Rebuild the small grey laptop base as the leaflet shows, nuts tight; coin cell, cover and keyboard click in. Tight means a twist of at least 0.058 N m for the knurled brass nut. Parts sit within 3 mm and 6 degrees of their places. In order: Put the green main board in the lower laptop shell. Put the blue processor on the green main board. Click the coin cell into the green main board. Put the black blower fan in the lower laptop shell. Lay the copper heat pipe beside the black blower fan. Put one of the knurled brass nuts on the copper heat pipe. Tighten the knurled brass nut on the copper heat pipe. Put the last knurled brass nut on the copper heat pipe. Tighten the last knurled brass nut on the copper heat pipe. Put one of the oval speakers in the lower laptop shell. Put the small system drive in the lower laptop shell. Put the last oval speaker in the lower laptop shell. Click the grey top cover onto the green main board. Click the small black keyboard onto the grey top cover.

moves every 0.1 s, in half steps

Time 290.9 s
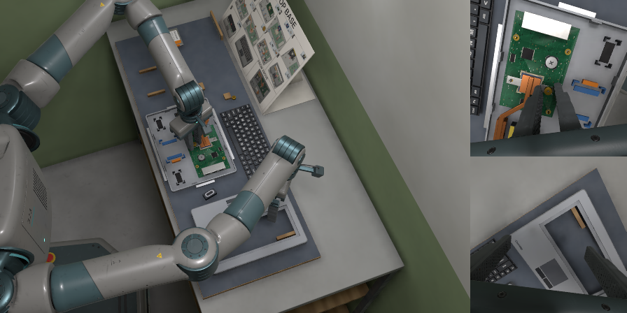C562 R534889425500600500466500406128e479820359 L471910480501600500428501431021e422807540

L499498498500484500500
L499498498500464500500
L499498498500428500500e505498496
L499498498500394500500
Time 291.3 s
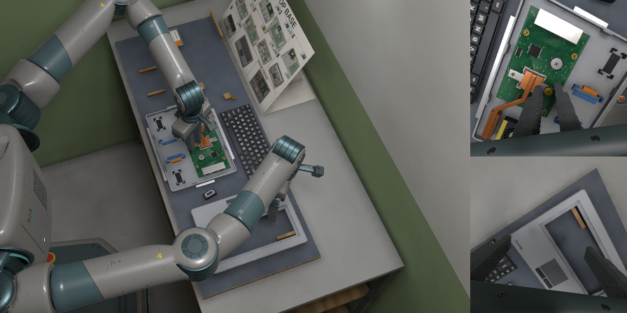C562 R534889425500600500466500406128e479820359 L471910480501600500447500415021e422807540

L499498498500372500500
L499498498500362500500e504508499
L498498499500360500500
L498498499500358500500e502504499
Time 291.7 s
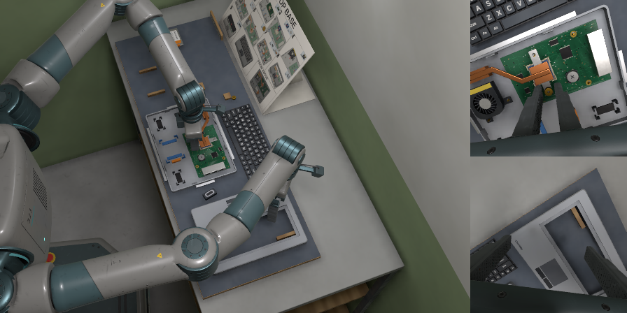C562 R534889425500600500466500406128e479820359 L471910480500600500523500403021e422807540

L497498497500358500500
L499498496500358500500
L499496496500358500500e505504496
L498498499500358500500
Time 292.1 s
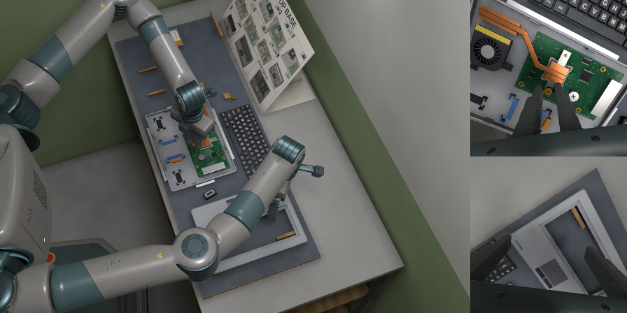C562 R534889425500600500466500406128e479820359 L471910480500600500587500450021e422808540

L498498499500358500500
L498498499500358500500e502506499
L498498499502358499500
L499496498502358499500
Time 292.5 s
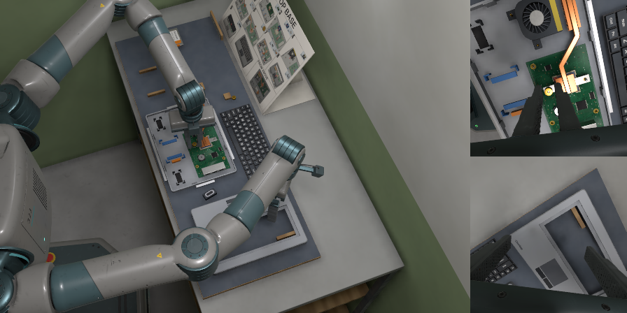C562 R534889425500600500466500406128e479820359 L471910480500600500596500529021e421809541

L499498496500358500500e505504496
L499498498499358498500
L498498499499358498500
L498498499500358500500e502506499
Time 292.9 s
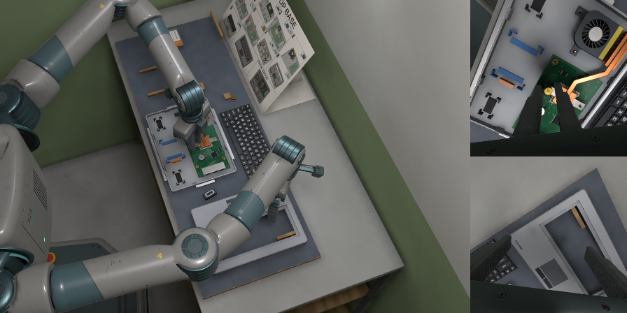C562 R534890425500600500466500406128e479820359 L471910480501600500545500590021e421810541

L498498499500358500500
L498498499500358500500
L497498497500358500500e502506499
L497498497500358500500
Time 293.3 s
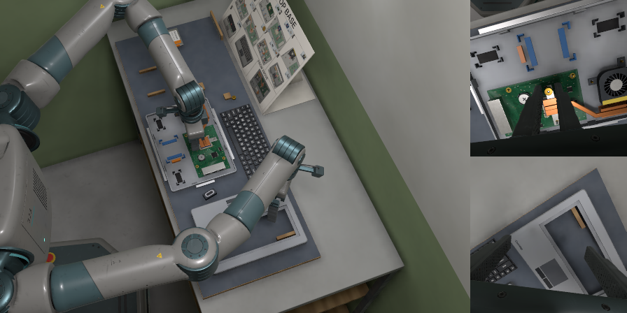C562 R534890425500600500466500406128e479820359 L471911480500600500465500594021e421811541

L499496498499358498500
L499496498499358498500e502506499
L498498499499358498500
L498498499500366500500
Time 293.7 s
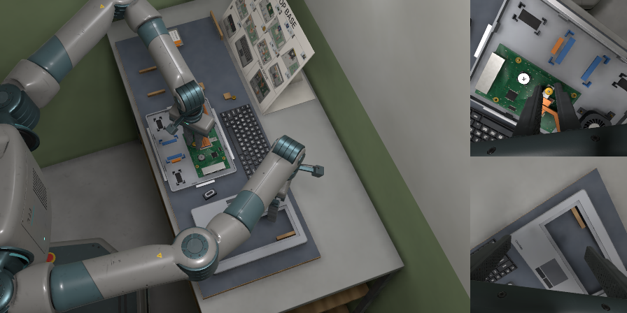C562 R534889425500600500466500406128e479820359 L471910480501600500408501539021e421812541

L498498499500404500500
L499498498500448500500
hold
L499498496500494500479
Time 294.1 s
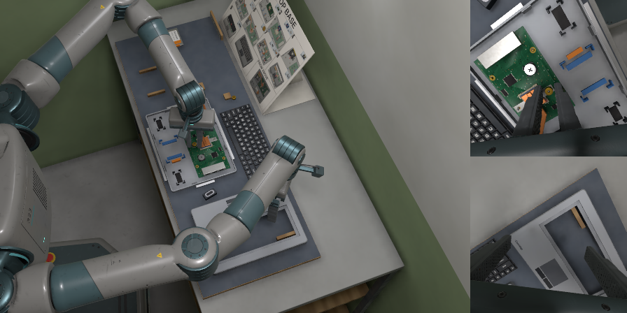C562 R534890425500600500466500406128e479820359 L471910480500600500400500508021e421813541

hold
hold
hold
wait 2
L498498499500548500500e503494497
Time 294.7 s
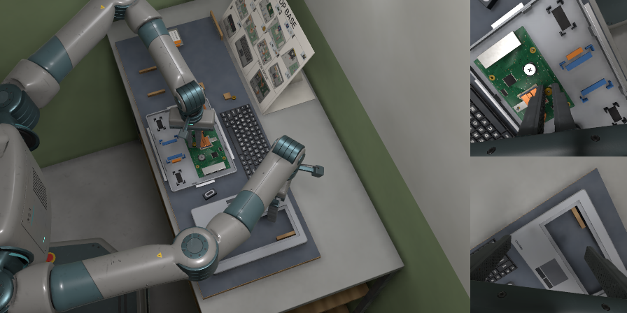C562 R534889425500600500466500406128e479820359 L471910480500600500400500508013e421813541

L498498499500594500500
L498498499500630500500e503490497
L498498499500640500500
L498498499500644500500
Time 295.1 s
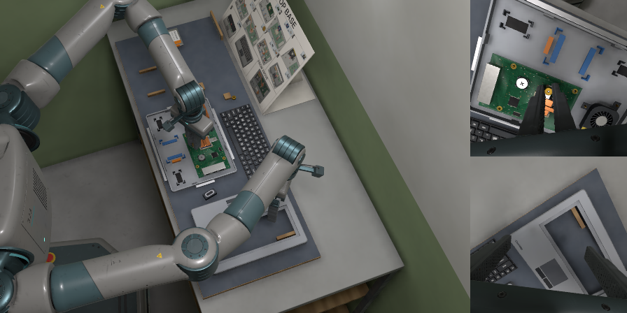C562 R534889425500600500465500406128e479820359 L471910480501600500429500571013e421811541

L497498497500646500500e507496494
L498498499500646500500
L498498499500646500500
L499496498500646500500e507494494
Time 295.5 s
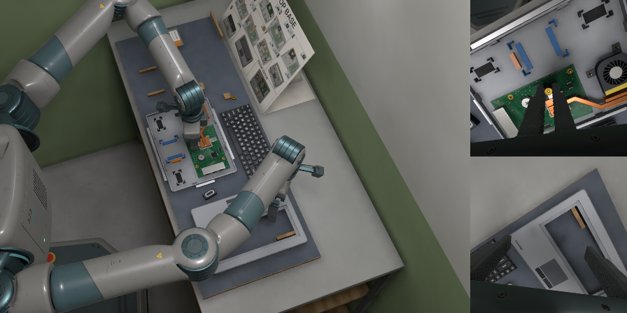C562 R534889425500600500466500406128e479820359 L471910480501600500505500600013e421811541

L499496498502646499500
L499496498502646499500
L497498497502646499500e505496496
L497498497502646499500
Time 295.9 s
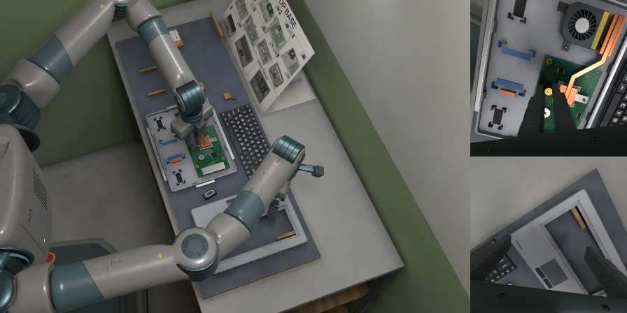C562 R534889425500600500466500406128e479820359 L471910480501600500578500563013e421810541

L498498499500646500500e507492494
L499496498502646499500
L499496498502646499500
L499496496502646499500e509496493
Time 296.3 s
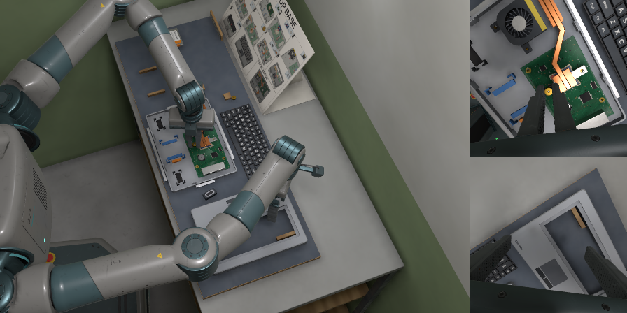C562 R534889425500600500466500406128e479820359 L471910480500600500599500484013e422809540

L499498498500644500500
L499498498500644500500
L498498499500646500500e503496497
L498498499500646500500
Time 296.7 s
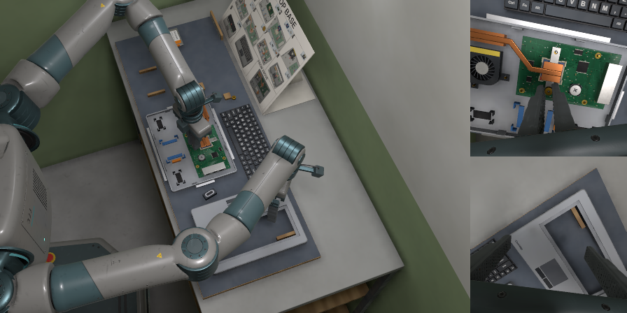C562 R534890425500600500466500406128e479820359 L471910480501600500554500416013e422808540

L498496499500646500500
L498496499500646500500e503494497
L498496499502646499500
L499496496502646499500
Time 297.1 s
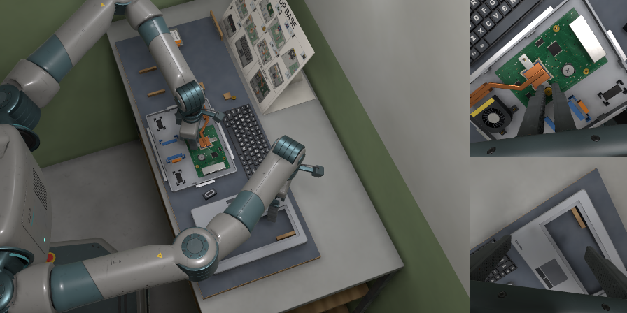C562 R534889425500600500466500406128e479820359 L471910480501600500474500403013e422807540

L499498496500638500510e507494494
L499498498500598500508
L498498499500554500500
hold
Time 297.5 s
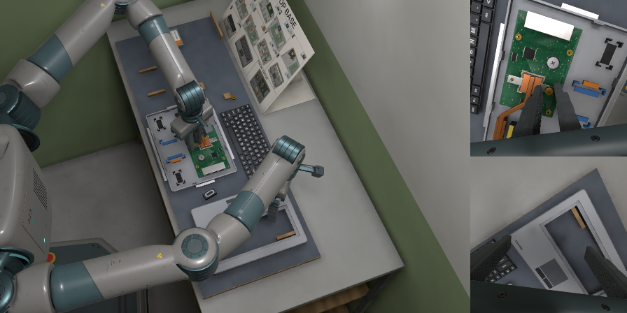C562 R534889425500600500466500406128e479820359 L471910480501600500429500430021e422806539

L498498499500502500500
L498498499500486500500
L498496499500464500500
L498496499500428500500
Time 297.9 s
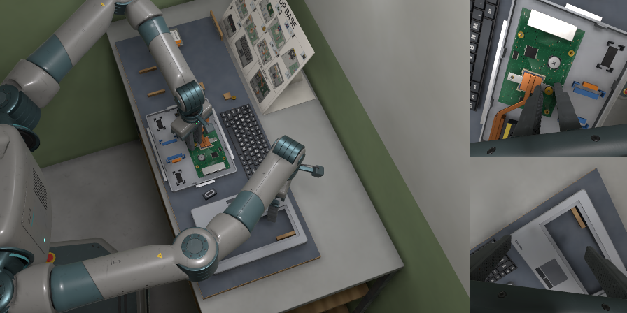C562 R534889425500600500466500406128e479820359 L471910480501600500436500423021e422806540

L498496499500394500500
L498498499500372500500e505506496
L498498499500362500500
L498498499500360500500
